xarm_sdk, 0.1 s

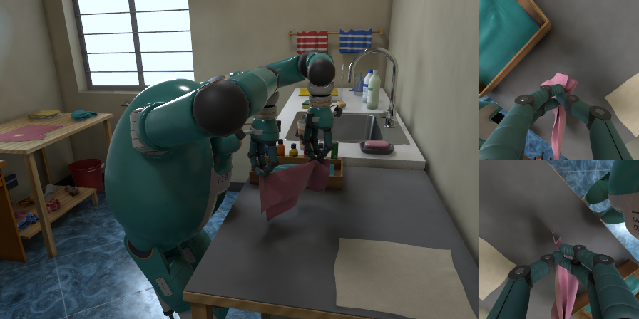R 298 -124 153, -1 0 -100, -75 66 0, 0, tips 0 -2 143, 12 9 144, -12 6 146. L 419 18 155, 1 2 -100, 75 -66 -1, 0, tips 0 5 143, 12 -2 147, -12 -8 143. Base. Camera 516 -1000 524, -29 89 -35, 95 30 -4
right.set_servo_cartesian([297.6, -124.0, 152.7, 179.7, -0.3, -131.4])
right.set_gripper_position(0)
right.move_thumb(0.0, -2.2, 142.8)
right.move_index(11.5, 8.8, 143.8)
right.move_middle(-11.5, 5.9, 145.9)
left.set_servo_cartesian([419.0, 17.7, 154.6, -179.7, -0.9, 48.4])
left.set_gripper_position(0)
left.move_thumb(0.0, 4.6, 143.4)
left.move_index(11.5, -1.8, 147.2)
left.move_middle(-11.5, -8.4, 143.2)
base.move(0.0, 0.0, 0.0)

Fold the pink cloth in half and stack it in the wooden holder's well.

right.set_servo_cartesian([292.3, -100.0, 152.9, 179.7, -0.3, -136.9])
right.set_gripper_position(3)
right.move_thumb(0.0, 12.1, 134.7)
right.move_index(11.5, 0.8, 140.6)
right.move_middle(-11.5, -8.9, 138.3)
left.set_servo_cartesian([427.3, 29.4, 155.4, -179.7, -0.9, 42.9])
left.move_thumb(0.0, -11.2, 134.4)
left.move_index(11.5, 16.4, 137.5)
left.move_middle(-11.5, -2.5, 141.0)
